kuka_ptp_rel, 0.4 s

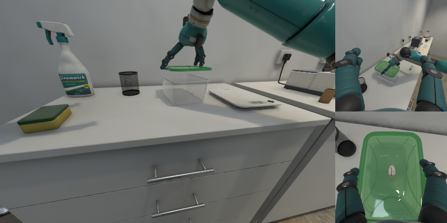R joints 77 44 -29 100 -138 92 -53, 653 -153 130, 60 9 -79, 19 -98 3, 126, tips 0 -80 142, 12 70 148, -12 82 142. L joints 73 42 4 136 -115 74 -67, 458 57 414, 59 -80 -7, -81 -59 -4, 126, tips 0 75 145, 12 -74 147, -12 -74 147. Torso joints 416. Camera 191 -15 158, 89 -15 -44, -17 -99 0

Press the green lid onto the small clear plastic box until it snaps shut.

R: PTP_REL {A1 -0.50, A2 -0.20, A3 0.49, A4 -0.25, A5 -0.44, A6 -0.15, A7 -0.11}
R: GRIP(124.7)
L: PTP_REL {A1 0.08, A2 0.02, A3 0.00, A4 0.00, A5 0.01, A6 0.03, A7 0.04}
